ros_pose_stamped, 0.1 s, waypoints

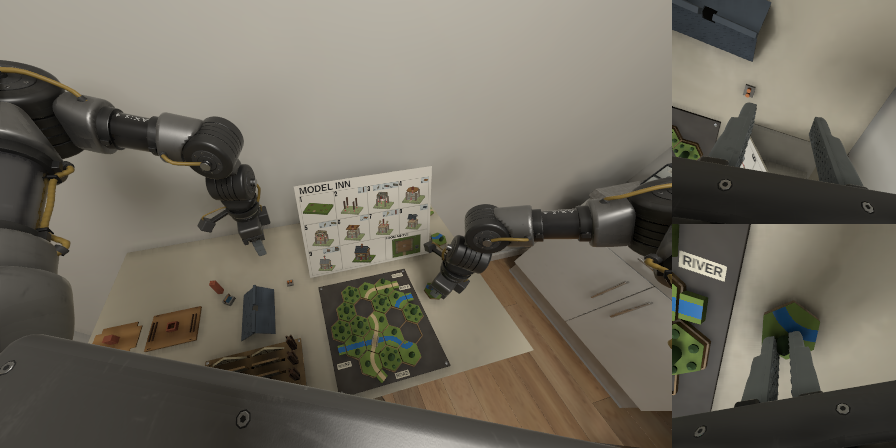R 448 -244 27, 0 0 -100, 81 -59 0, 11. L 440 270 176, 0 0 -100, 87 50 0, 51. Base. Head 9 50. Camera 126 12 674, 63 10 -77, 16 -99 0
right_pose: {position: {x: 0.4479, y: -0.2439, z: 0.0275}, orientation: {x: -0.892, y: -0.453, z: -0.002, w: 0.001}}
right_gripper: {position: 0.0114}
left_pose: {position: {x: 0.4402, y: 0.2704, z: 0.1764}, orientation: {x: 0.500, y: 0.866, z: -0.001, w: 0.000}}
left_gripper: {position: 0.0505}
base: {forward: 0.0000, left: 0.0000, turn_left: 0.000}
head: {pan: 0.156, tilt: 0.874}

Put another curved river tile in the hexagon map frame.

right_pose: {position: {x: 0.4479, y: -0.2429, z: 0.0403}, orientation: {x: -0.892, y: -0.453, z: -0.002, w: 0.001}}
right_gripper: {position: 0.0005}
left_pose: {position: {x: 0.4403, y: 0.2697, z: 0.1766}, orientation: {x: 0.499, y: 0.866, z: 0.000, w: -0.003}}
base: {forward: 0.0006, left: 0.0000, turn_left: 0.000}
head: {pan: 0.153, tilt: 0.874}
